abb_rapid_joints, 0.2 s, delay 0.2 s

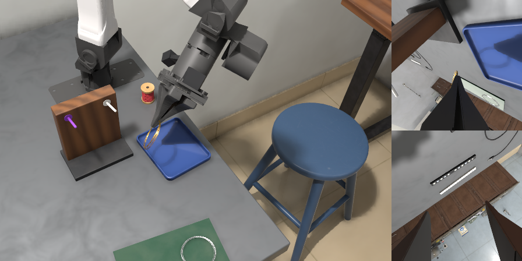R joints -32 -31 134 42 52 -7, 303 -332 138, 71 28 -64, 3 91 42, 75. L joints -33 2 122 71 41 -70, 279 323 75, 27 -72 -63, 58 65 -49, 0. Camera 759 71 695, -52 37 -76, 53 85 5
T_ROB_R: MoveAbsJ [-31.5,-31.1,133.9,41.5,52.3,-6.8], vmax, fine, tool0;
T_ROB_R: g_MoveTo 75.0;
T_ROB_L: MoveAbsJ [-33.4,2.1,122.0,70.9,41.0,-70.4], vmax, fine, tool0;
T_ROB_L: g_MoveTo 0.1;

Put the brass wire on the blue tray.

T_ROB_L: MoveAbsJ [-40.3,8.7,123.6,68.6,39.0,-54.6], vmax, fine, tool0;
T_ROB_L: g_MoveTo 0.0;
